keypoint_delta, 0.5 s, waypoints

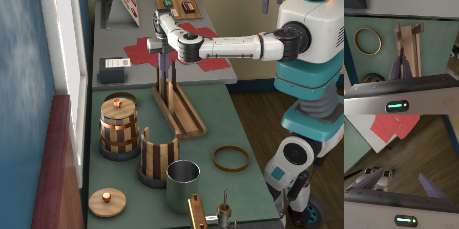R 462 809 2024, 0 100 0, 62 0 78, 128. L -30 969 1668, 0 100 0, 95 0 30, 7. Base. Camera 1130, 0 57 82, 100 0 0

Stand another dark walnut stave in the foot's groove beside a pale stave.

L499464492494500498508500501 B500500500
